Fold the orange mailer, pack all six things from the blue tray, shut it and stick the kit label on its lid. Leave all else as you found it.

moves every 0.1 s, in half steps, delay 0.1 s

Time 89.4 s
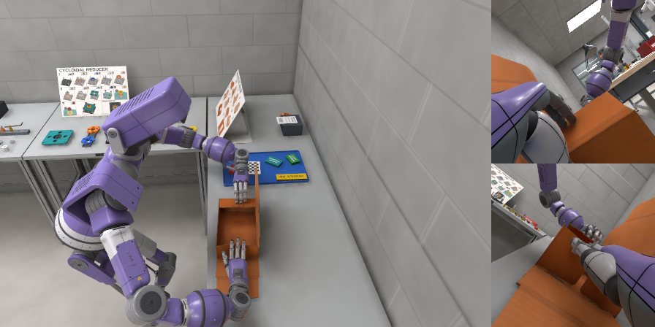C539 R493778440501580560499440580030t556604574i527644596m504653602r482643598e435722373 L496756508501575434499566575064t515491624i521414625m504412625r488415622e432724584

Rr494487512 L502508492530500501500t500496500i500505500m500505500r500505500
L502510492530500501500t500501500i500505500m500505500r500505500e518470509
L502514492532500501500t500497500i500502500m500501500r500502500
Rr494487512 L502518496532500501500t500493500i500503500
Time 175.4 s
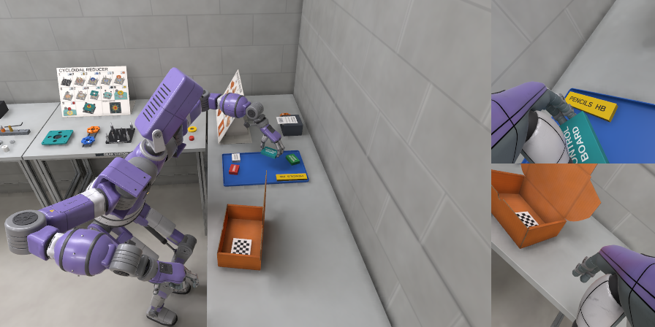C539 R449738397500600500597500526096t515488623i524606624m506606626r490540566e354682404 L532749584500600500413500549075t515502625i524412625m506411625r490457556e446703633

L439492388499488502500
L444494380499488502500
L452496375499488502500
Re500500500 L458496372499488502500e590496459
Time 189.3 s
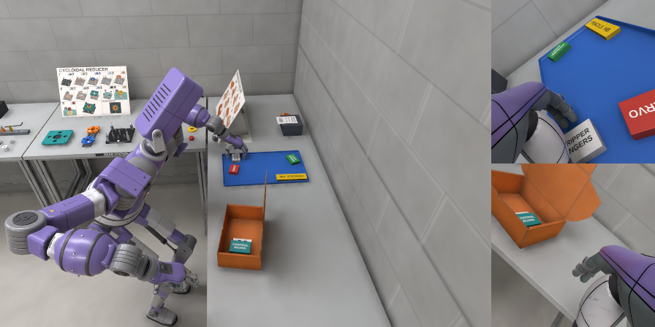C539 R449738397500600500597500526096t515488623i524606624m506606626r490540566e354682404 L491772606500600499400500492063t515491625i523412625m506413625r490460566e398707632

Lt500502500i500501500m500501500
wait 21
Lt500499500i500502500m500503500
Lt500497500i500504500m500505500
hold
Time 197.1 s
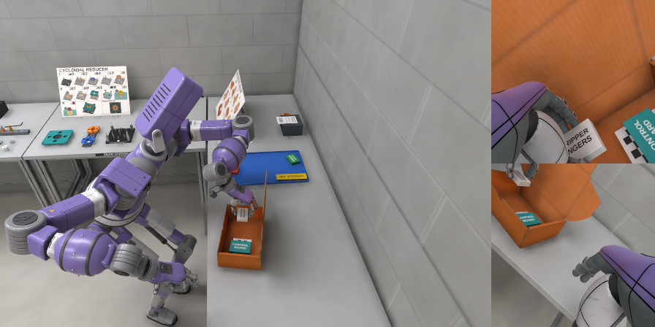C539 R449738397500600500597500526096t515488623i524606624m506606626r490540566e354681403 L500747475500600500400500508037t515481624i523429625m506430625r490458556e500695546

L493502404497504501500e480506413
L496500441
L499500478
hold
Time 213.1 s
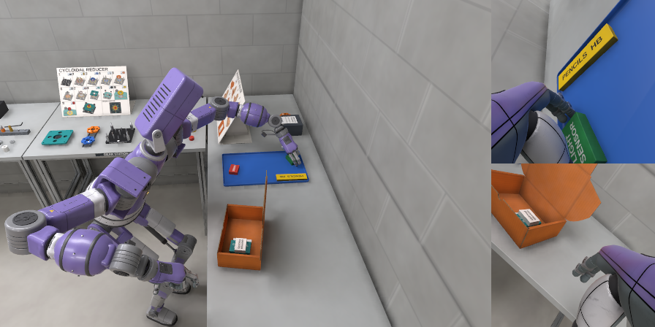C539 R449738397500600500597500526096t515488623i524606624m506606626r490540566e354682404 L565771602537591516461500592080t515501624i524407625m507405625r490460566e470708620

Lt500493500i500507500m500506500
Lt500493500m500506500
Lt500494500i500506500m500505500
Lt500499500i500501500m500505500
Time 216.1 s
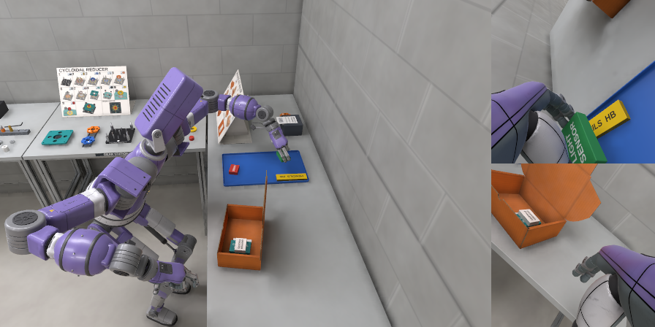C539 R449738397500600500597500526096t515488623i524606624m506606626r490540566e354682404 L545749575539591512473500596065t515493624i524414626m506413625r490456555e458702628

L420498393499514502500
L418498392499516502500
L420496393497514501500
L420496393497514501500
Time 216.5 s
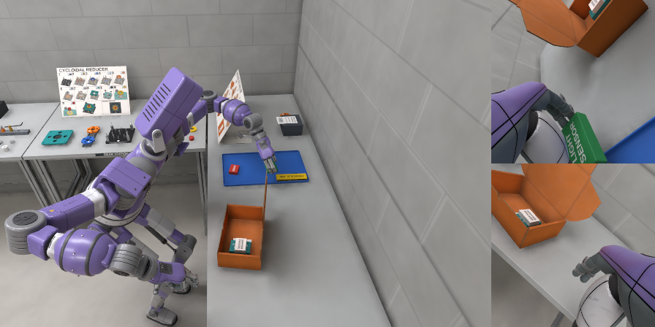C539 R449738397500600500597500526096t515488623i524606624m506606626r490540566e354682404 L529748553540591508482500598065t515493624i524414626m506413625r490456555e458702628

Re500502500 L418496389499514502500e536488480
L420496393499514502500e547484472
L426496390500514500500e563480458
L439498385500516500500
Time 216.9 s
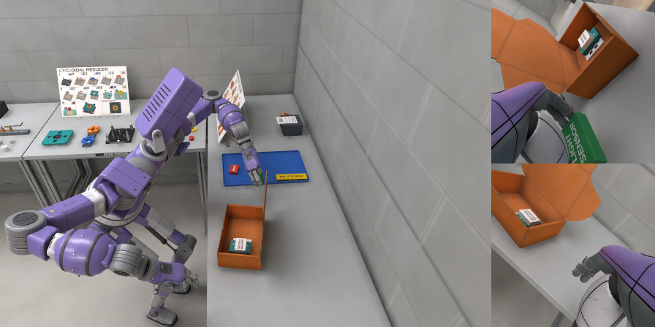C539 R449738397500600500597500526096t515488623i524606624m506606626r490540566e354682404 L512747530541591503492500600065t515493624i524414626m506413625r490456555e468699622

L454498383499514502500
L464500375499514502500
L473500371498514499500e590484391
L475500368498514499500
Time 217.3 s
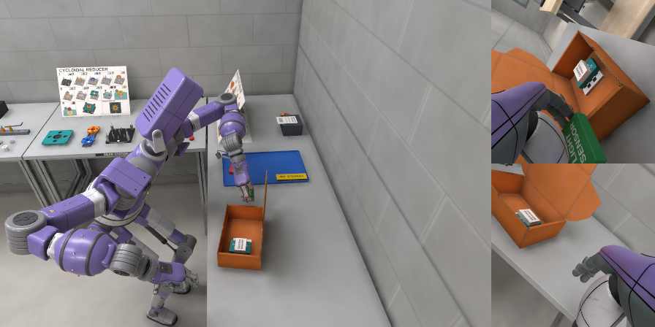C539 R449738397500600500597500526096t515488623i524606624m506606626r490540566e354682404 L504747505541591499502500600065t515493624i524414626m506413625r490456555e487696603

L479498377498514499500
L484498395499512502500
L491498427499508502500
L496500465
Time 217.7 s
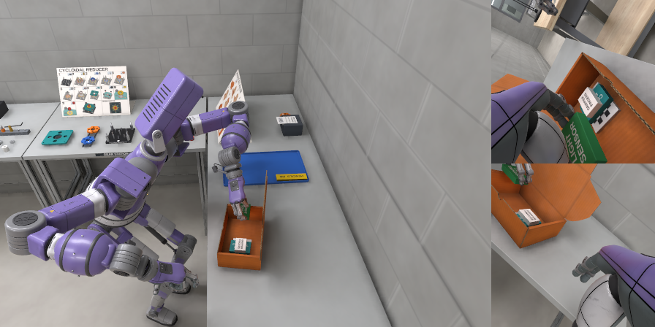C539 R449738397500600500597500526096t515488623i524606624m506606626r490540566e354682404 L501747483540592496510500599065t515493624i524414626m506413625r490456555e497695582

hold
hold
hold
hold
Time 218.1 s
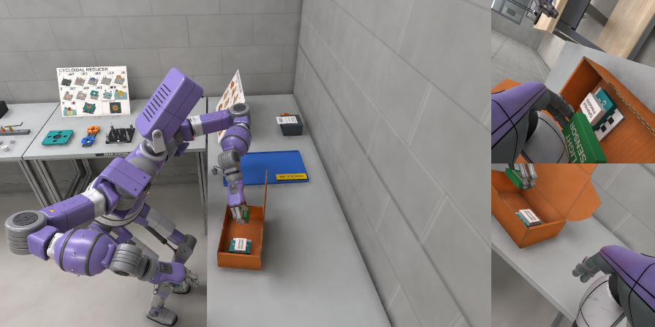C539 R449738397500600500597500526096t515488623i524606624m506606626r490540566e354682404 L501747482540592496510500599065t515493624i524414626m506413625r490456555e497695581

hold
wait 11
L500524500e501508498
L501550498e503522495
L501570498
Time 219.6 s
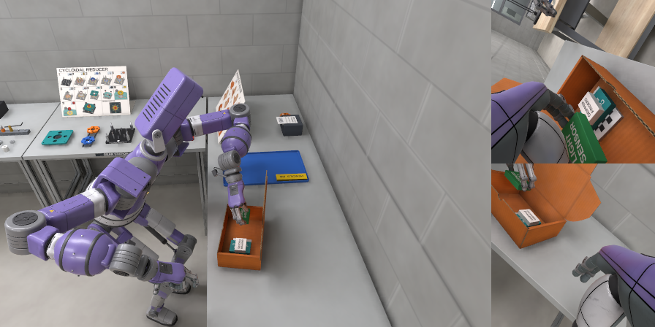C539 R449738397500600500597500526096t515488623i524606624m506606626r490540566e354682404 L501752482540592496510500599065t515493624i524414626m506413625r490456555e498697580

L500576500
L499574502
L500560500
L500546500
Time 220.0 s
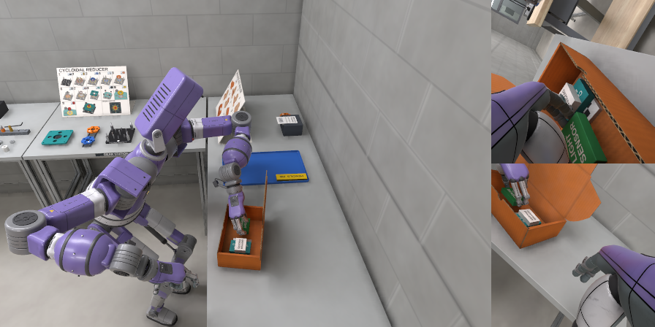C539 R449738397500600500597500526096t515488623i524606624m506606626r490540566e354682404 L501766482540592496510500599065t515493624i524414626m506413625r490456555e498707580

L498532499
L500516500
hold
L502510501503500499500
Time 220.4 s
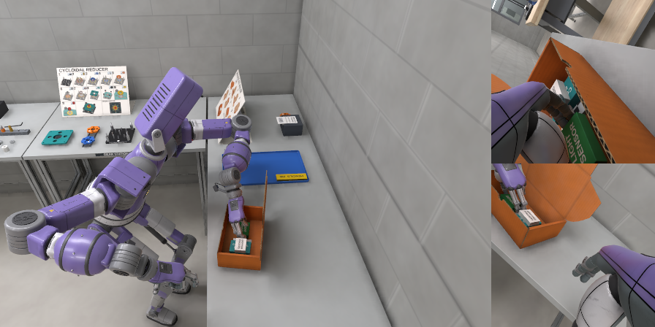C539 R448738397500600500597500526096t515488623i524606624m506606626r490540566e354682404 L501769481540591494511502599065t515494624i523414625m506414625r490456555e498710580

hold
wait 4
Lt500480499
hold
hold
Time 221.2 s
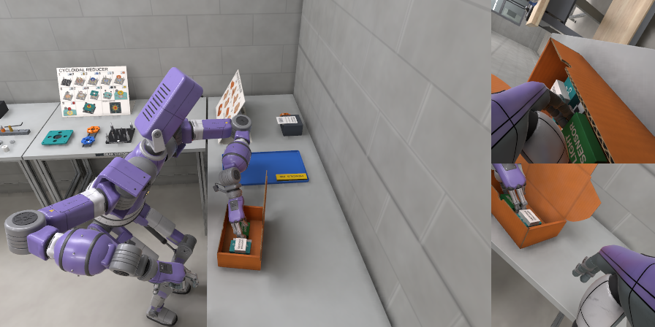C539 R448738397500600500597500526096t515488623i524606624m506606626r490540566e354682404 L501769481541591494511502599065t514494624i523414625m506414625r490456555e498710580

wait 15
L501500498500500500500
hold
hold
hold
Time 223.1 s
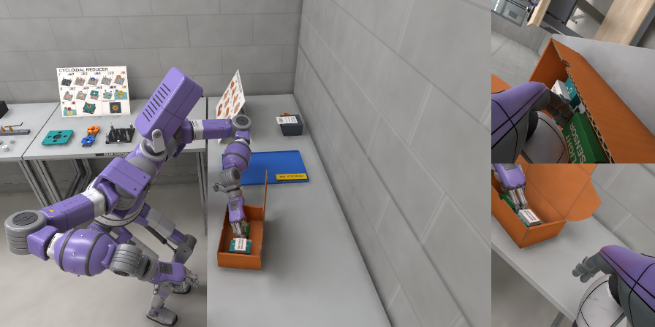C539 R449738397500600500597500526096t515488623i524606624m506606626r490540566e354682404 L501769481540591493511503599065t514494624i523414626m506414625r490456555e498710580

hold
L500500500500500500500
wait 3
Lt502483499i500508500m500507499
Lt501493500i500503500m500503500
Lt500501500i500499500m500499500
Li500499500m500499500
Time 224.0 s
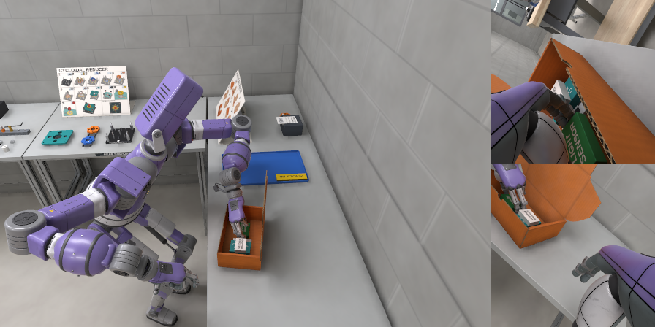C539 R449738397500600500597500526096t515488623i524606624m506606626r490540566e354682404 L501769481540591493511503599066t514494624i524414626m506413626r490456555e498710580

Lt499502500i500498500m500498500
Lt500502500i500498500m500498500
Lt500504500i500495500m500495500
Lt501505500i500493500m500493500r500502504
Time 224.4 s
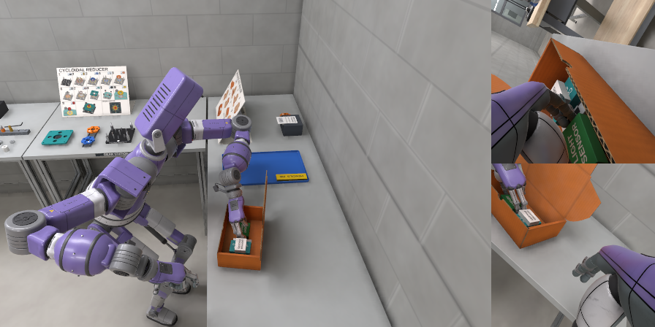C539 R449738397500600500597500526096t515488623i524606624m506606626r490540566e354682404 L501769481540591493511502599071t514497624i524411626m506411626r490456555e498710580

Lr500503506
Lr500501506
Lr500501506
L500486500504500500500r500501505
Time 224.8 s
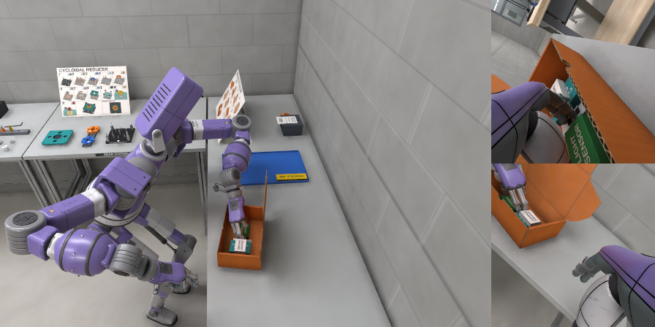C539 R449738397500600500597500526096t515488623i524606624m506606626r490540566e354682404 L501769481540591493511502599082t515501624i524405626m506405626r490459561e498710580

L501470503504498500500
L501446503
L500426504
L501422517502500501500
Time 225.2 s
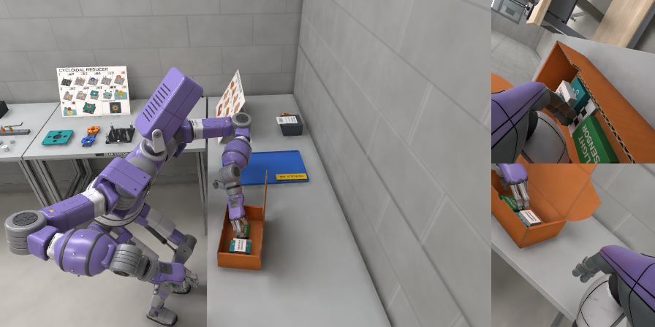C539 R449738397500600500597500526096t515488623i524606624m506606626r490540566e354682404 L501761482540591495510501599082t515502624i524405626m506404626r490460566e498704581

L503428534502502504500
L506448560502502508500e473458563
L510464583501502510500e460470586
L513484606502502513500
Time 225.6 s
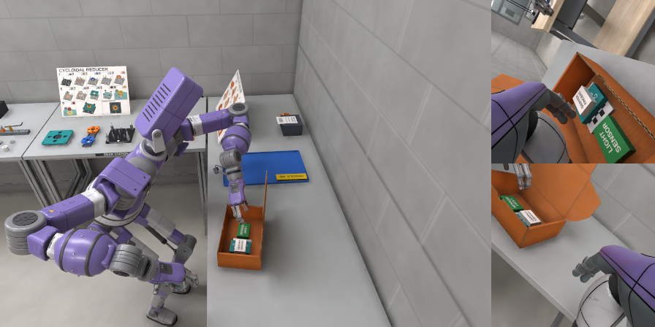C539 R449739397500600500597500526096t515488623i524606624m506606626r490540566e354682404 L501748491537593496511500599082t515502624i524405626m506404626r490460566e493695593

L515494622502502515500
L509500627502502515500
L501502625502502515500
L492506621504502516500
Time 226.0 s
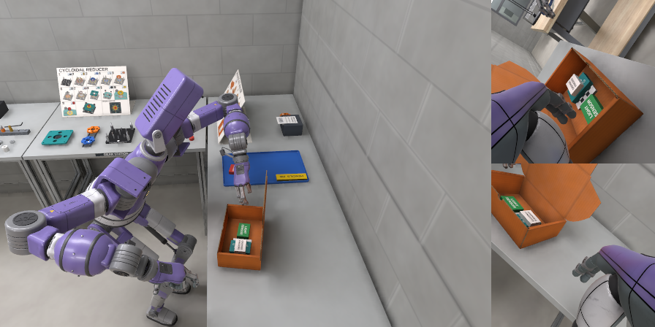C539 R449738397500600500597500526096t515488623i524606624m506606626r490540566e354682404 L503747515528596496513500599082t515502624i524405626m506404626r490460566e477698615

L486508623504502516500
L480512621504504516500
L476516621502504515500
L475520623504502516500
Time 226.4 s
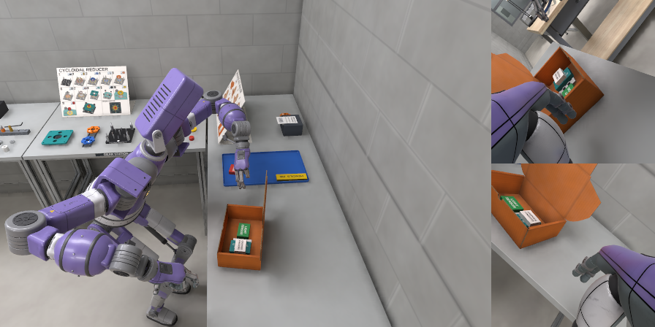C539 R449738397500600500597500526096t515488623i524606624m506606626r490540566e354682404 L499748540518598497515501599082t515502624i524405626m506404626r490460566e457702629

L473522629504502516500
L473520626504502516500
Re501500498 L472520623504502516500e421512518
L474518608505502515500e439512512
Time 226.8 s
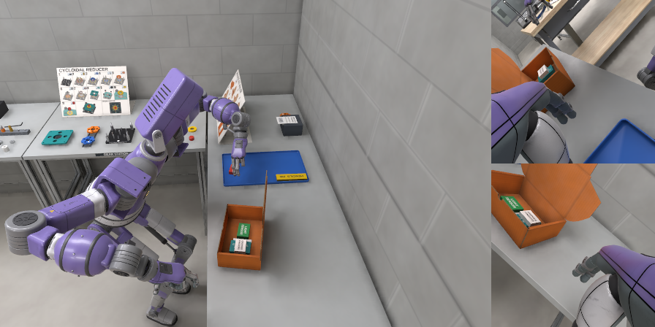C539 R449738397500600500597500526096t515488623i524606624m506606626r490540566e354682404 L493752565507600498516501599082t515502624i524405626m506404626r490460566e438705635

L478516590504504512500e456510506
L485512559504502509500
L496506526
hold
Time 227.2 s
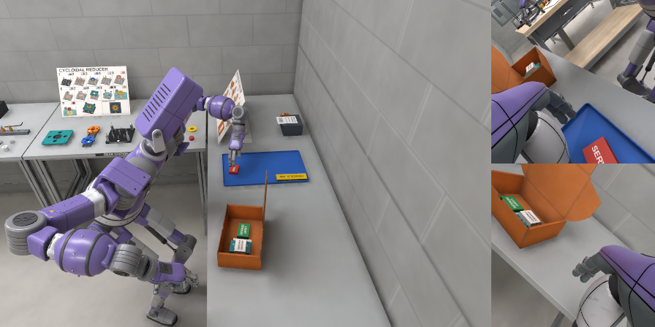C539 R449738397500600500597500526096t515488623i524606624m506606626r490540566e354682403 L489754581501600499518501598082t515502624i524405626m506404626r490460566e431706636

hold
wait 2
L499502502
hold
L502502501
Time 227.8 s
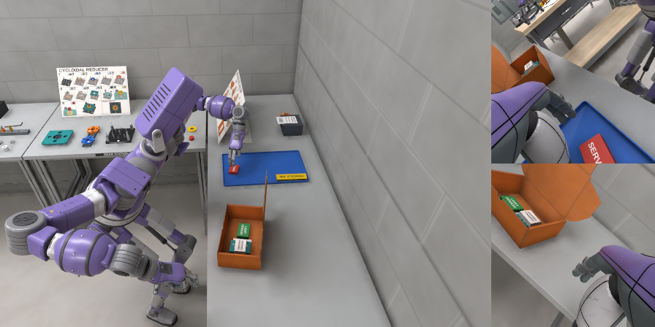C539 R449738397500600500597500526096t515488623i524606624m506606626r490540566e354682403 L489755581500600500518500598082t515502624i524405626m506404626r490460566e432706636

hold
hold
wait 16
L500504500
L498518499
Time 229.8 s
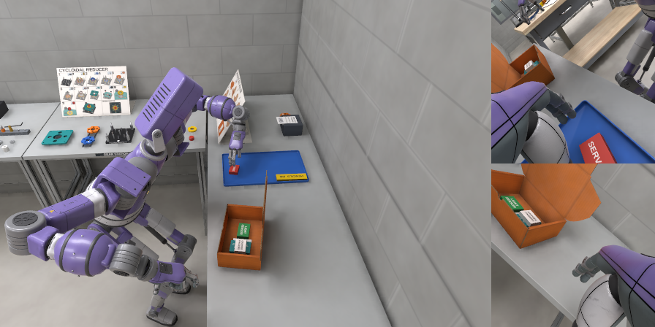C539 R449738397500600500597500526096t515488623i524606624m506606626r490540566e354682403 L490755581500600500518500598082t515502624i524405626m506404626r490460566e432706636

L498536499
L498546499
L501548498
L501546498
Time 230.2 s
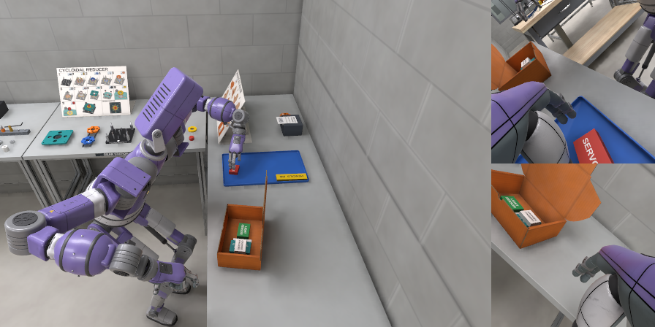C539 R449738397500600500597500526096t515488623i524606624m506606626r490540566e354682403 L489762581500600500518500598082t515502624i524405626m506404626r490460566e432706636

L498544499
L498536499
L500526500
L500514500
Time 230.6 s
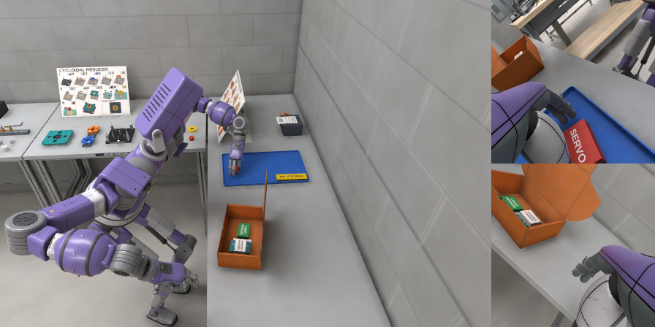C539 R449738397500600500597500526096t515488623i524606624m506606626r490540566e354682403 L489771581500600500518500598082t515502624i524405626m506404626r490460566e434706636

hold
L500500500
hold
hold
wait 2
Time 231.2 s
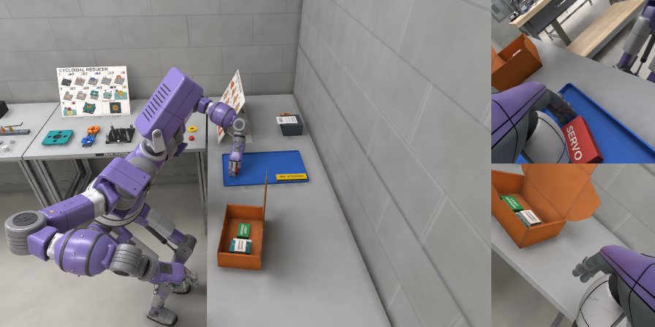C539 R449738397500600500597500526096t515488623i524606624m506606626r490540566e354682403 L489772581500600500518500598082t515502624i524405626m506404626r490460566e434706635

L501498498
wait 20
Lt500497500i500502500m500503500
Lt500495500i500504500m500505500
Lt500495500
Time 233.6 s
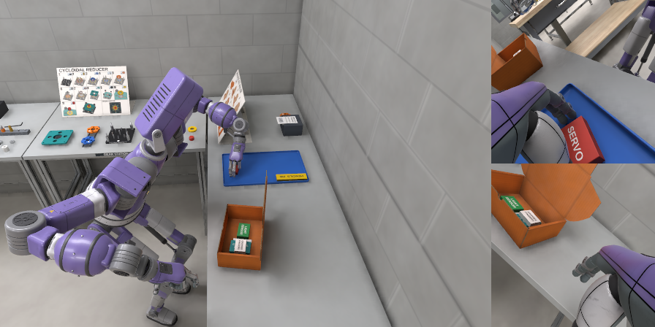C539 R449738397500600500597500526096t515488623i524606624m506606626r490540566e354682403 L490772581500600500518500598078t515499624i524407626m506407626r490460566e434706635

Lt500495500i500504500m500505500
Lt500495500i500504500m500505500
Lt500495500i500504500m500505500
Lt500495500i500504500m500505500
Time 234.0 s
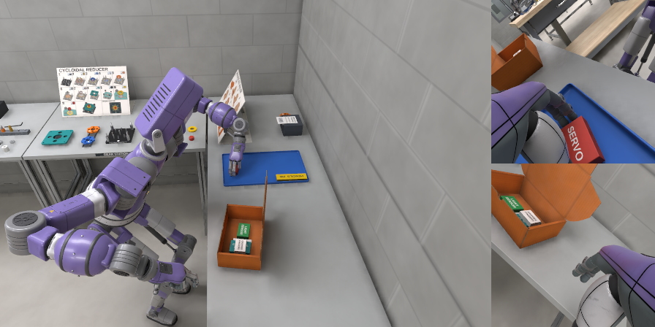C539 R449738397500600500597500526096t515488623i524606624m506606626r490540566e354682403 L490772581500600500518500598066t515493624i524412626m506413626r490460566e434706635

Lt500496500i500504500m500505500
Lt500496500i500504500m500505500
Lt500496500i500504500m500505500
Lt500501500i500504500m500500499
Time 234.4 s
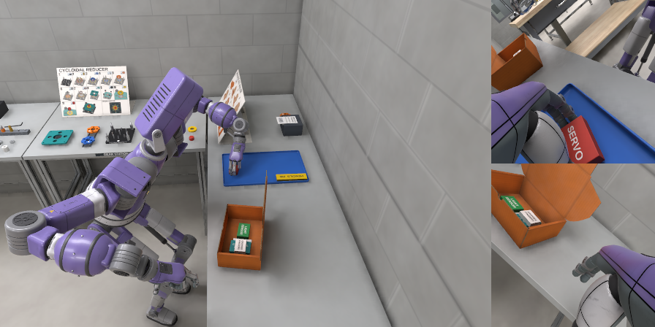C539 R449738397500600500597500526096t515488623i524606624m506606626r490540566e354682403 L490772581500600500518500598058t515490624i523417626m506418626r490460566e434706635

Lt500501500i500505500
Li500499500m500501500
Lt500491500i500502500m500504500r500500499
Lt501484499i500504499m500508499r500500497
Lt501481498i499508499m500509498
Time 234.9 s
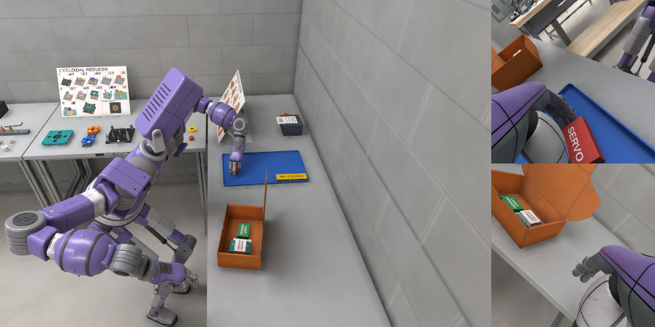C539 R449738397500600500597500526096t515488623i524606624m506606626r490540566e354682403 L490772581500600500518500598057t515490624i524418626m506418625r490460565e434706635

Li499509499m500510498r500500497
Lt501482498i499510499m500511498r500500497
hold
Lr500500497
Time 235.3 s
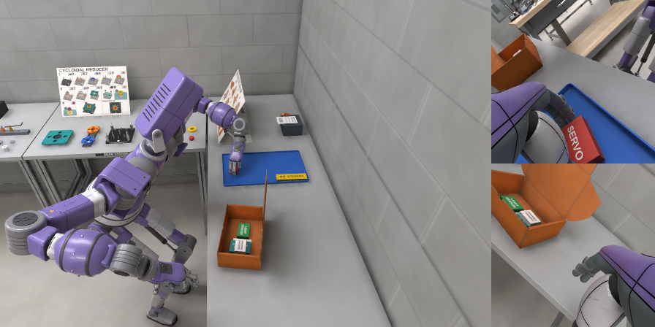C539 R449738397500600500597500526096t515488623i524606624m506606626r490540566e354682403 L490772581500600500518500598055t515489624i523419625m507419625r490460561e434706635

Lr500499497
hold
hold
Lr500499498
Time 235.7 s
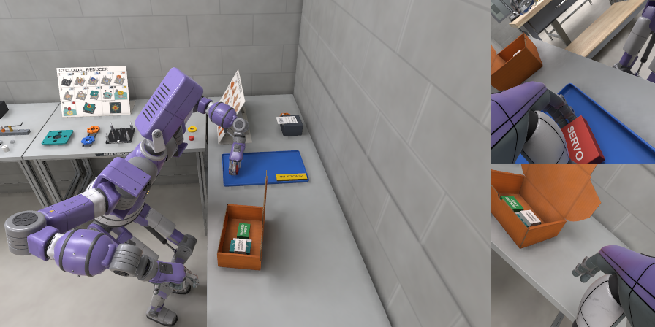C539 R449738397500600500597500526096t515488623i524606624m506606626r490540566e354682403 L490772581500600500518500598055t515489625i523419625m507419625r490458557e434706635

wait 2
L500498500r500499499
L500490500
L500476500
L500456500
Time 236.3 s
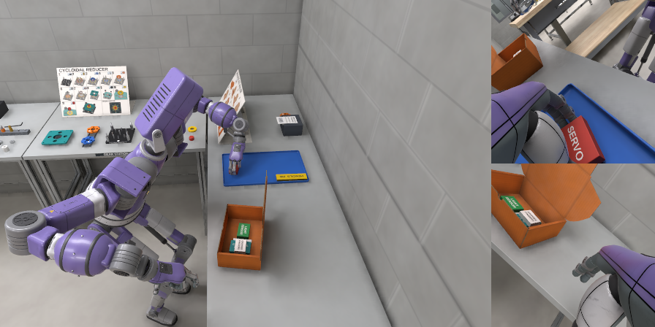C539 R449738397500600500597500526096t515488623i524606624m506606626r490540566e354682403 L490770581500600500518500598055t515489625i523419625m507419625r490457556e434706636

L499436497
L500426488
L504428474e508502498
L507440446500498500500e529500494
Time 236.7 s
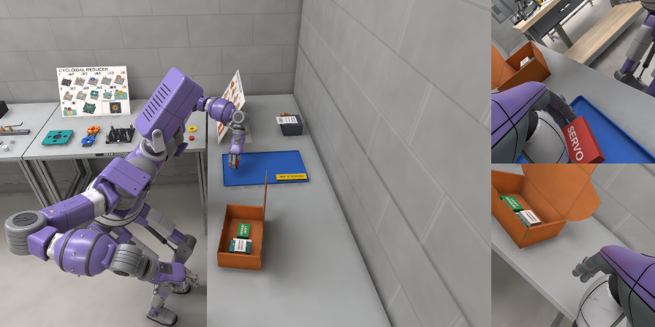C539 R449738397500600500597500526096t515488623i524606624m506606626r490540566e354682403 L490757579500600500518500598055t515489625i523419625m507419625r490457556e433705636

L511458420e553494490
L513476398500498500500e570488484
L514488384
L515494376499498502500
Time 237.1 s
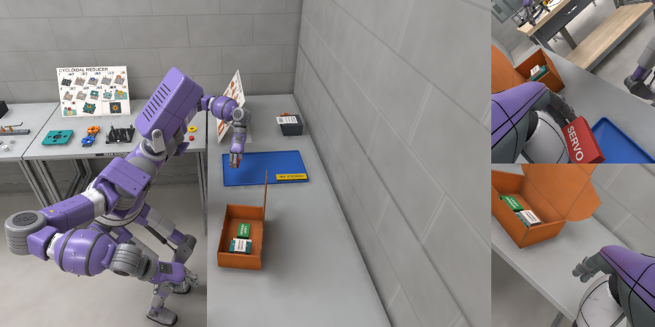C539 R449738397500600500597500526096t515488623i524606624m506606626r490540566e354682403 L492749562500600500516500599055t515489625i523419625m507419625r490457556e447703633

L516496369499496502500
L516498374498496499500
L515498376e602480436
L514498380498498499500t500482497i500509499e596476427
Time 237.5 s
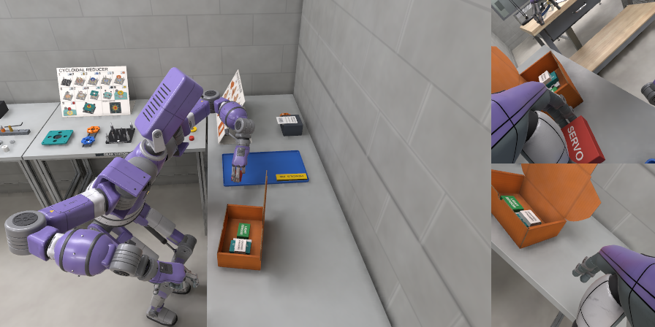C539 R449738397500600500597500526096t515488623i524606624m506606626r490540566e354682403 L495748536500600500514500599055t515489625i523419625m507419625r490457556e469700621

L515496378498496499500e590476417
L516498374e588478406
L516496369
L517498372498496499500
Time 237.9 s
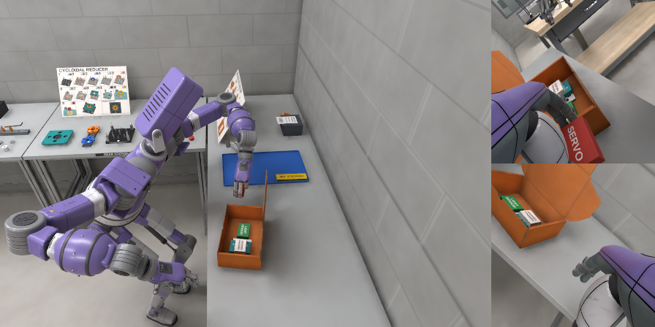C539 R449738397500600500597500526096t515488623i524606624m506606626r490540566e354682403 L498748510499600500513500599055t515489624i524419625m507419625r490457556e487695602

L517498375
L514498392e544486400
L513498410498498499500
L509498447
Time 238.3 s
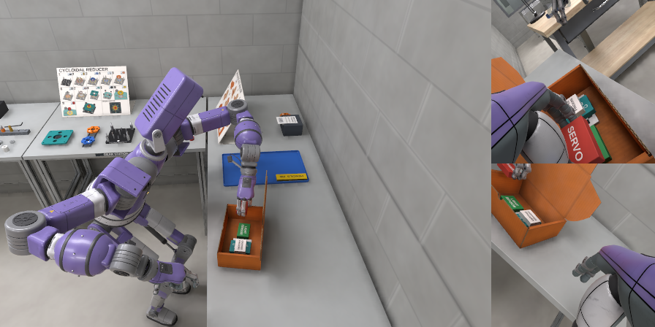C539 R449738397500600500597500526096t515488623i524606624m506606626r490540566e354682403 L501747486499600500511500599055t515489624i524419625m507419625r490457556e497693581

hold
hold
hold
hold
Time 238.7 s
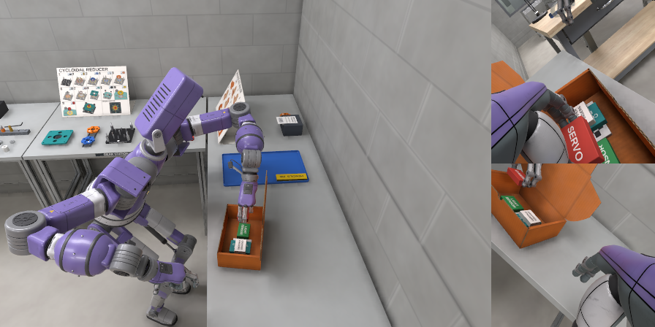C539 R449738397500600500597500526096t515488623i524606624m506606626r490540566e354682403 L501747481499600500511500599055t515489624i524419625m507419625r490457556e498693578

hold
L500500500
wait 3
Lt502481498i499508500m499510498
hold
hold
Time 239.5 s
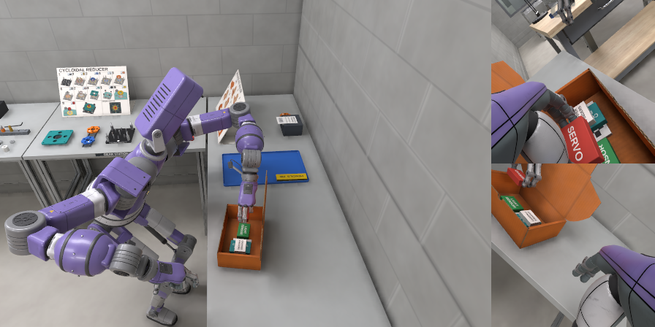C539 R449738397500600500597500526096t515488623i524606624m506606626r490540566e354682403 L502747481500600500511500599055t515489624i524419625m506419625r490457556e498693578

hold
hold
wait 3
L500520500
L500542500
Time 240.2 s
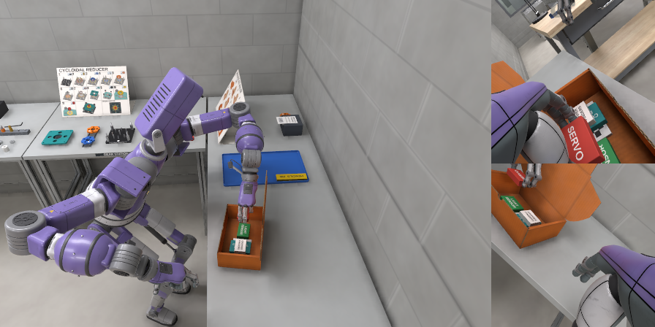C539 R449738397500600500597500526096t515488623i524606624m506606626r490540566e354682403 L502747481500600500511500599055t515489624i524419626m506419625r490457556e498693578

L500562500
L500566500
L500560500e503524495
L500550500
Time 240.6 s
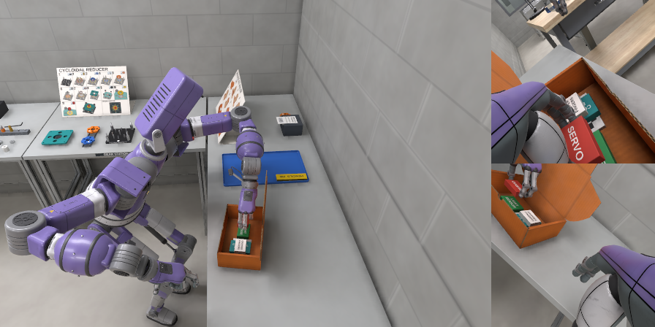C539 R449738397500600500597500526096t515488623i524606624m506606626r490540566e354682403 L502759481499600500511500599055t515489624i524419626m506419625r490457556e499700578

L500538500
L497528501
L500514500
L500504500
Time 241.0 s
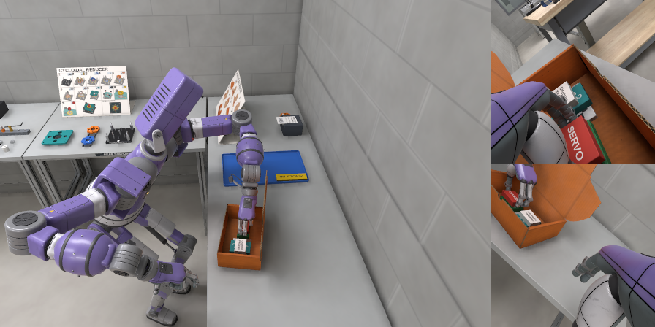C539 R449738397500600500597500526096t515488623i524606624m506606626r490540566e354682404 L501767481499600500511500599055t515489624i524419626m506419625r490457556e499703577

Lt500482498
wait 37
Lt500483498m500509498
Lt500492500i500504500m500505500
Lt500501500i500499500m500500501
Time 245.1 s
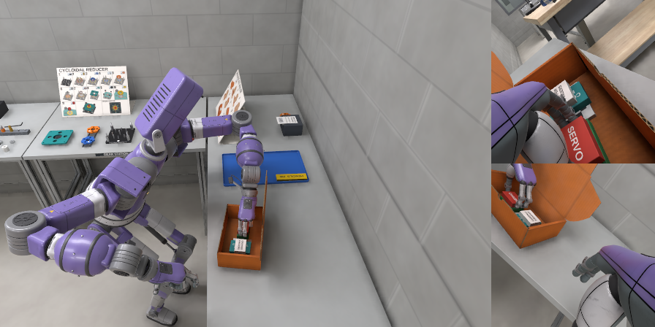C539 R449738397500600500597500526096t515488623i524606624m506606626r490540566e354682403 L501767481500600500511500599055t515489624i524419626m506419625r490457556e499703577

Lm500499500
Lt500501500i500498500m500498500
Lt500501500i500498500m500498499
Lt500503500i500496500m500497500
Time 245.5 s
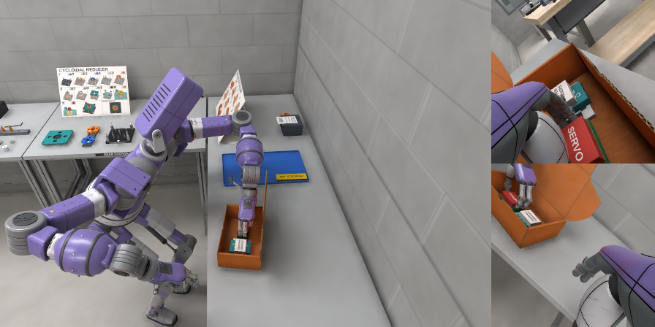C539 R449738397500600500597500526096t515488623i524606624m506606626r490540566e354682403 L501767481500600500511500599059t515491624i524417626m506417626r490457556e499703577

Lt500508500i500491500m500492500r500502504
Lt500512500i500487500m500487500r500501505
Lt500515500i500487501m500483500r500500506
Lt500514498i500488499m500484499r500501506
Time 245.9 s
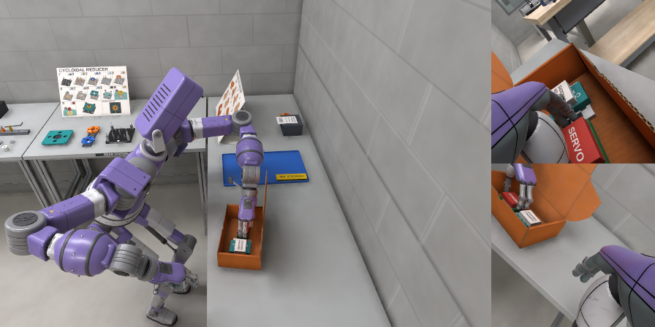C539 R449738397500600500597500526096t515488623i524606624m506606626r490540566e354682403 L501767481500600500511500599080t515501624i524406626m506407626r490459560e499703577

Li500492499m500490500r500501505
Lt500504499i500494499
hold
Lr500500501
